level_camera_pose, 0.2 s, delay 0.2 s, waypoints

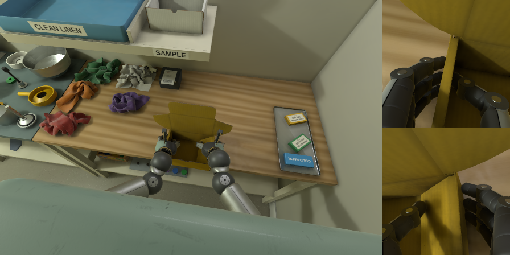R 84 767 365, -5 78 63, 97 19 -15, 50, tips 0 -37 145, 23 29 146, 0 31 146, -23 33 147. L -108 772 391, 0 69 73, 100 3 -3, 3, tips 0 13 143, 23 -7 146, 0 -9 147, -23 -10 146. Base. Head 8 59. Camera 814, 0 86 52, 100 0 0
R521692341495578563597519485050t500500500i500500500m500500500r500500500 L473693348500569573600503497003t500500500i500500500m500500500r500500500 B500500500 E500500

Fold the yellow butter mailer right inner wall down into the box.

R521691342499578563598513485025t500515497i500491498m500488498r500484497 L472695347502569572600503495001t500485493i500510495m500511496r500511496
